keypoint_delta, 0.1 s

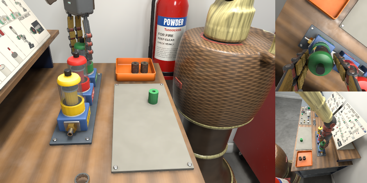R -171 253 647, 0 100 0, 67 0 -74, 60. Camera 1242, 2 53 85, 100 -3 0

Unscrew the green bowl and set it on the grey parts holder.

R500500500512500486487500514
